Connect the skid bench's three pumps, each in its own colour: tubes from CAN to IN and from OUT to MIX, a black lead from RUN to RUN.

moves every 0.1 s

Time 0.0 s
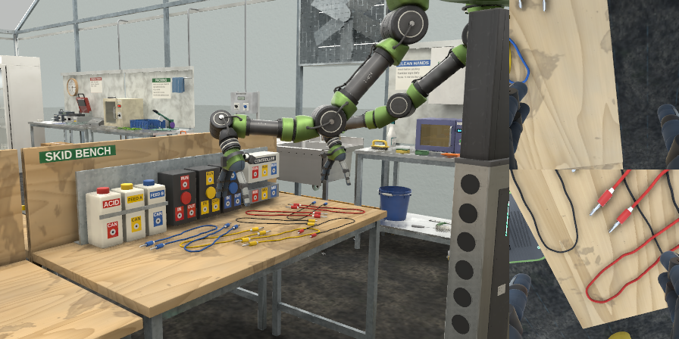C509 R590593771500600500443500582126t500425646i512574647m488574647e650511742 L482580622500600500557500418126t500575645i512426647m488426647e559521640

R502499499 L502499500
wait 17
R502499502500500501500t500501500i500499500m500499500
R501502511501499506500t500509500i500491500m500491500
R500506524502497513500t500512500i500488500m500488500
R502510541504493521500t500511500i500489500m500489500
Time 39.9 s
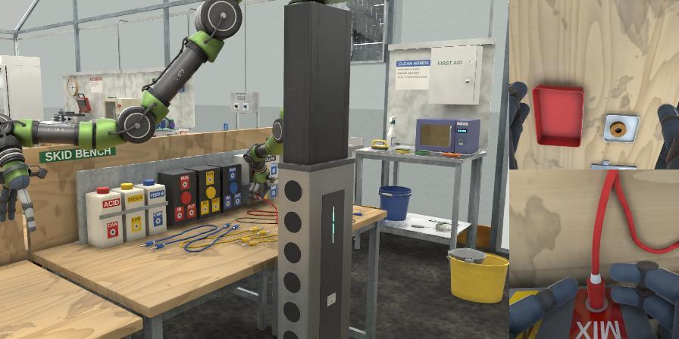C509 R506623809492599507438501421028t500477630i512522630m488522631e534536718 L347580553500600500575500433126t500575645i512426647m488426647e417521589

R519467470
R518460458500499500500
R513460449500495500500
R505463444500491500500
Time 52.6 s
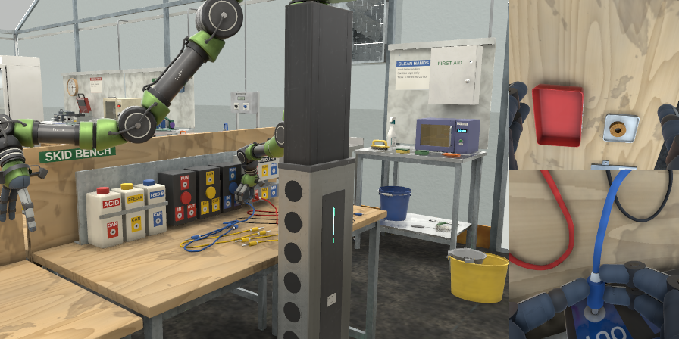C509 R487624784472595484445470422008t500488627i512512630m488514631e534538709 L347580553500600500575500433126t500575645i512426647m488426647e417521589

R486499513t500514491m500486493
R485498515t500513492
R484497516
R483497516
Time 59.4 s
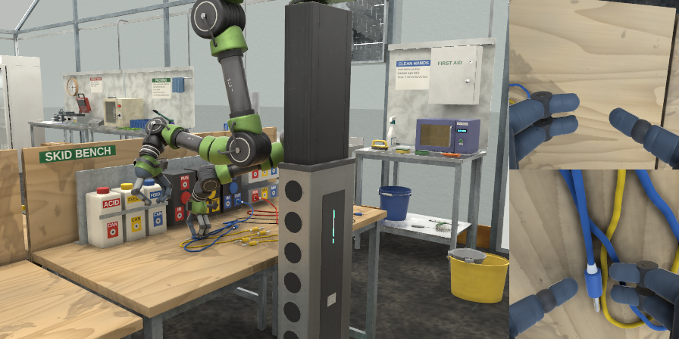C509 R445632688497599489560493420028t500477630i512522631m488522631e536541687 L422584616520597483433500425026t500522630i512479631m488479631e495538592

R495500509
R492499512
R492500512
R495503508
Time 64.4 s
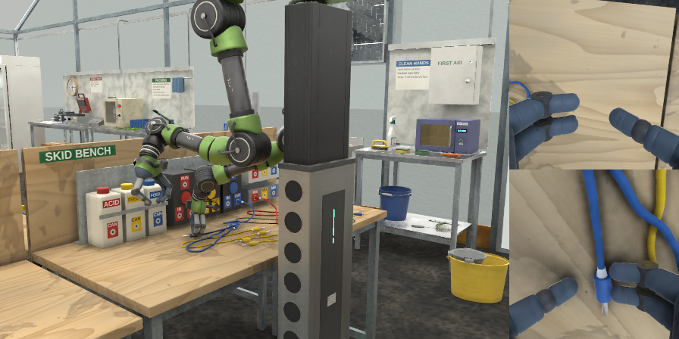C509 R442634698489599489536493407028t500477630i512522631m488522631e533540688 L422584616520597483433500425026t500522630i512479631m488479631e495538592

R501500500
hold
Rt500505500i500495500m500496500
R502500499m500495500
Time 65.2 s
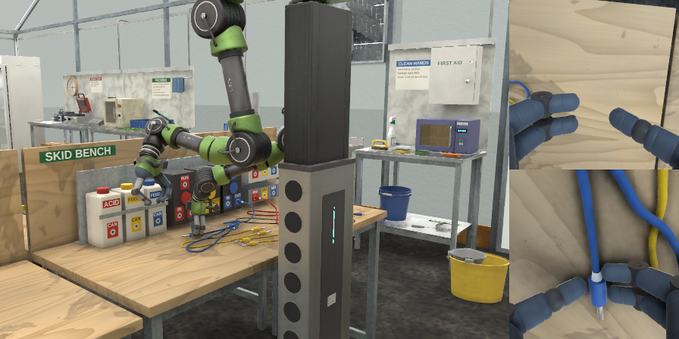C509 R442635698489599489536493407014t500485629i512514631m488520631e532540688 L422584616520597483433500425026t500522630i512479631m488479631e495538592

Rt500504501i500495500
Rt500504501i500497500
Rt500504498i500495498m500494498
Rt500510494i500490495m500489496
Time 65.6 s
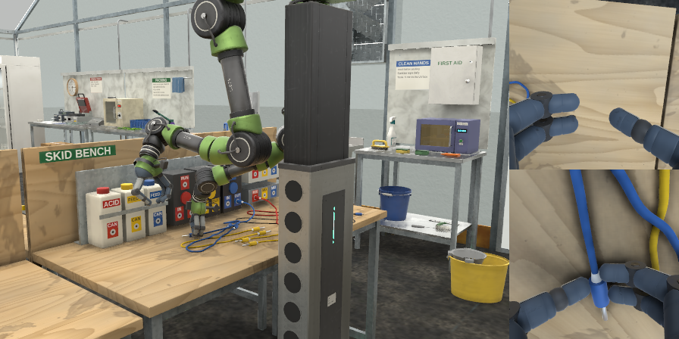C509 R442635698489599489536493407010t500489628i512513630m488518630e532540688 L422584616520597483433500425026t500522630i512479631m488479631e495538592

Rt500514489i500486492m500485493
Rt500513491
Ri500487494
Rm500489495
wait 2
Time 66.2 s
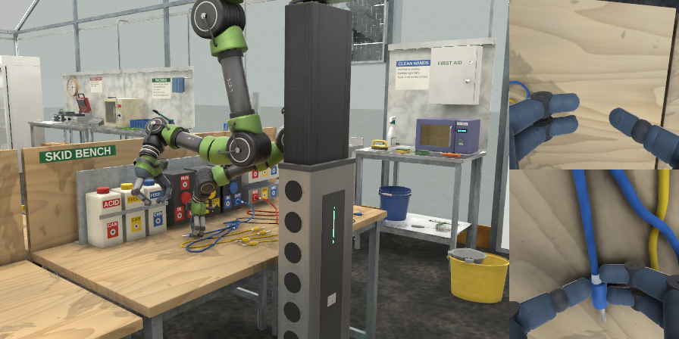C509 R442635698489599488536493407007t500490627i512512629m488517629e532540688 L422584616520597483433500425026t500522630i512479631m488479631e495538592

R502493500
R503481501
R504463503500502500500t500511493i500488494m500490495
R507451505500505500500t500508496i500491496m500492497
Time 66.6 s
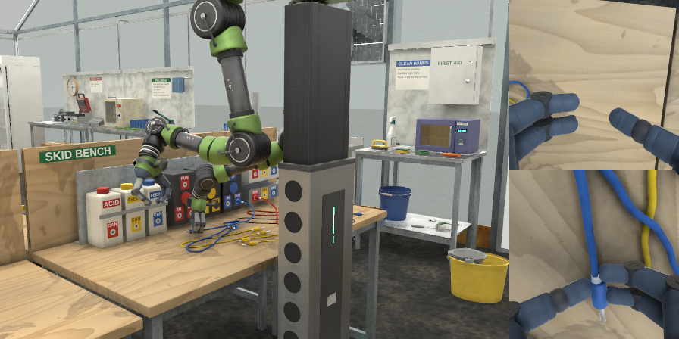C509 R443630698489599489536493407007t500490627i512512630m488517630e535541688 L422584616520597483433500425026t500522630i512479631m488479631e495538592

R513446510499510500500t500509495i500490495m500492496
R519447514499515500500t500511493i500489494m500490495
R526452520499519500500t500513492i500487493m500489495
R532458524499522500500t500513491m500488494
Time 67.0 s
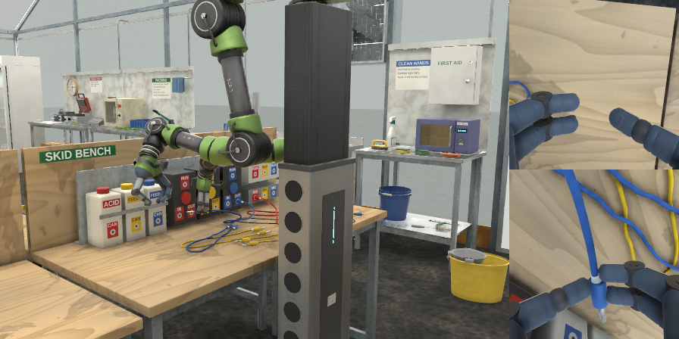C509 R449611703487599489520492402007t500490627i512512630m488516630e544541688 L422584616520597483433500425026t500522630i512479631m488479631e495538592

R538466529499524500500
R541475532499525500500
R544485534499525500500
R546493535499525500500
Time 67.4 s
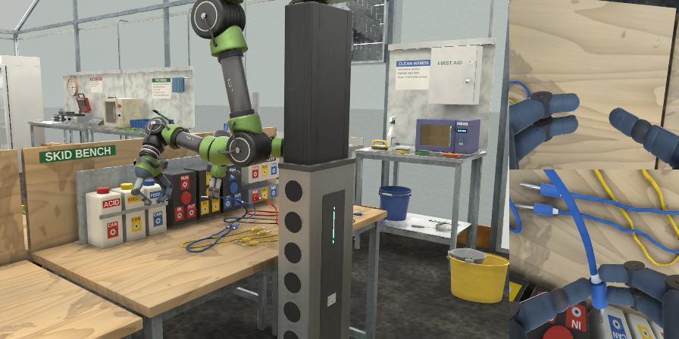C509 R462601714484598492491490401007t500490627i512512630m488516630e555541687 L422584616520597483433500425026t500522630i512479631m488479631e495538592

R547498536499523500500
R546502536499521500500
R546507536499518500500
R545511535500514500500
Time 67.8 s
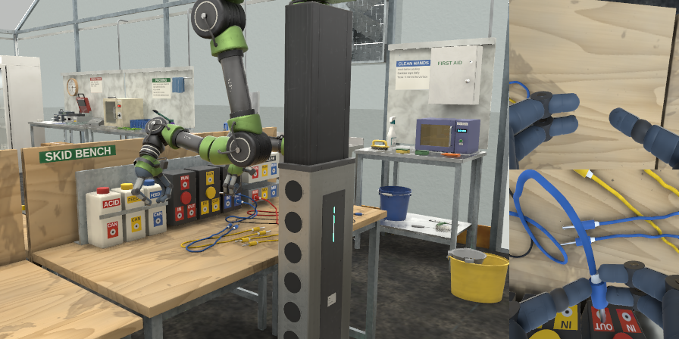C509 R478602727482598494465488407007t500490627i512512630m488516630e563540682 L422584616520597483433500425026t500522630i512479631m488479631e495538592

R541514531
R535515527501504499500
R527514520
R519511515
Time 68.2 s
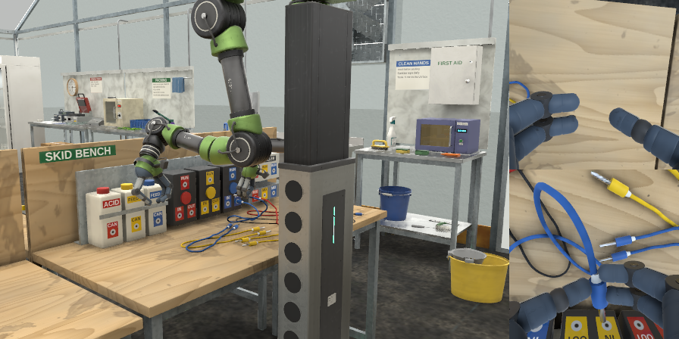C509 R491607737482598496458488410007t500490627i512512630m488516630e565539676 L422584616519597483433500425026t500522630i512479631m488479631e495538592

R511506508t500512493i500488494m500490495
Rt500509495i500490495m500492496
hold
hold
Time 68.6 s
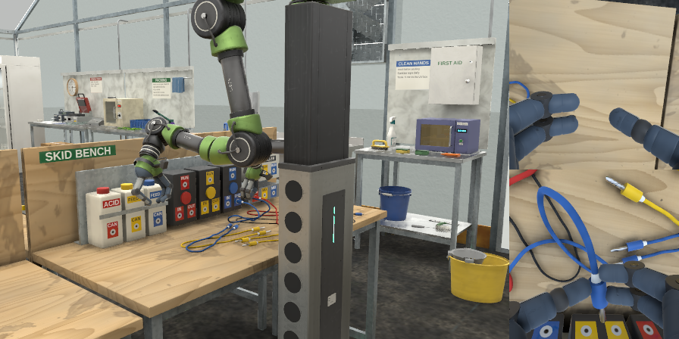C509 R494608739482598496458489410008t500490627i512512631m488516630e565539675 L422584616520597483433500425026t500522630i512479631m488479631e495538592

hold
hold
B501497498
B502488490
B503476479
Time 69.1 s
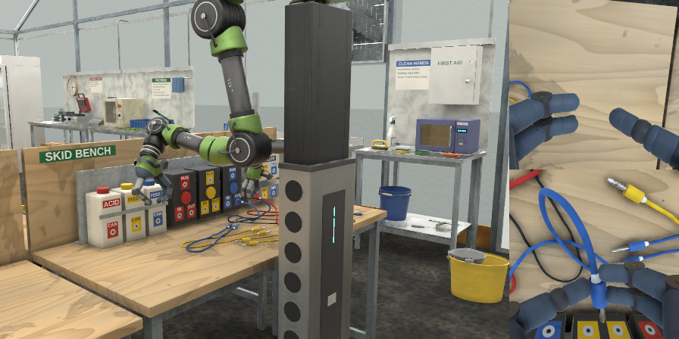C509 R496608740482598497457489410008t500489627i512512631m488516630e567539676 L422585618520597483433501426026t500522630i512479631m488479631e496538594

B504464469
B505453461
B506445454
B507440450
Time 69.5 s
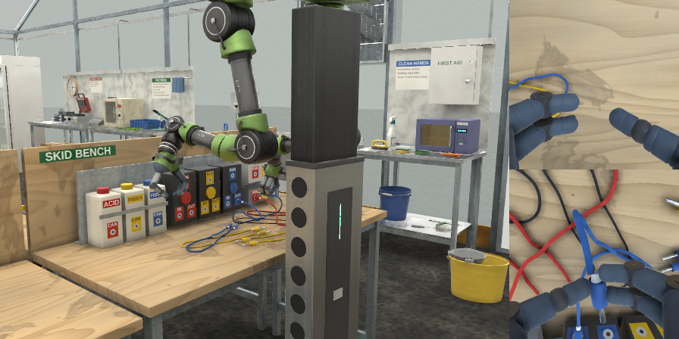C509 R520608759482598499447489416008t500489627i512512631m488516630e582539686 L433584645517597481425500434026t500522630i512479631m488479631e502538612

B507439448
B506441449
B505446453
B505453459
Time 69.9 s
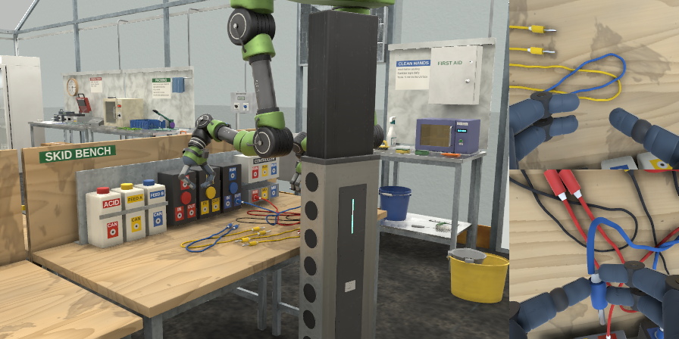C509 R554609779481598501435489425008t500489627i512512631m488516629e605539697 L452584680514597478416500446026t500522630i512479631m488479631e515538636

B505462467
B504473476
B502485487
hold
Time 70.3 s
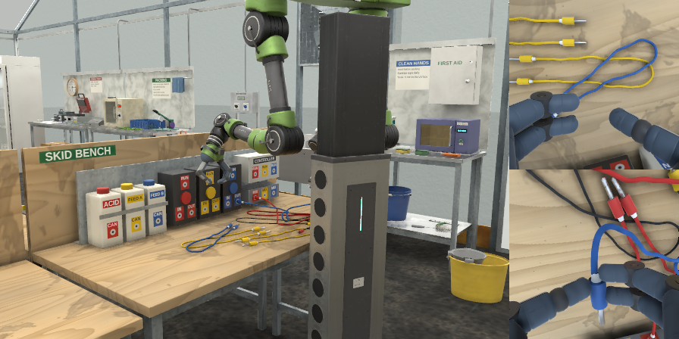C509 R573609787481598502430488430008t500489627i512512631m488516629e617539701 L463584696512597477412500453026t500522630i512479631m488479631e523538648

hold
hold
hold
hold
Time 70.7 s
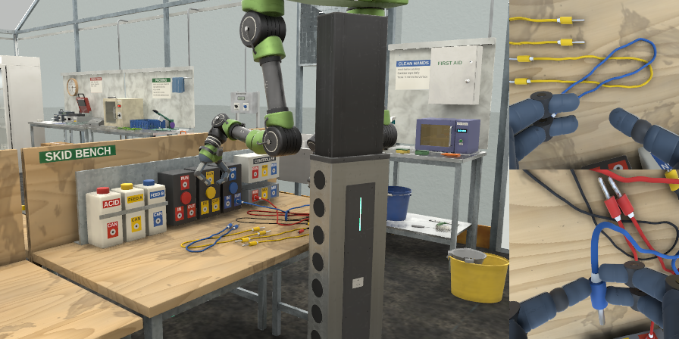C509 R571608786482598503430489430008t500489627i512512631m488516629e617539701 L462584694513597477412501453026t500522630i512479631m488479631e523538647

hold
hold
hold
hold
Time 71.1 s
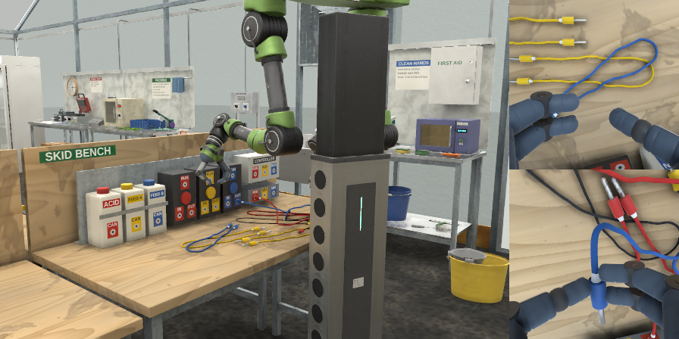C509 R572609787482598503430489430008t500489627i512512631m488516629e617539701 L463584695512597477412500453026t500522630i512479631m488479631e523538647

hold
R496499505
R491498513
R481498527
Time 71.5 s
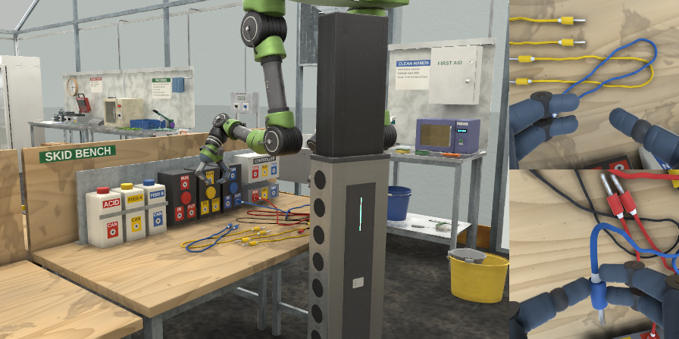C509 R571608788482598503430489430008t500489627i512512631m488516629e616539703 L462584695512597477412500453026t500522630i512479631m488479631e523538647

R472497538
R466499545
R465501547
R466507546500499500500
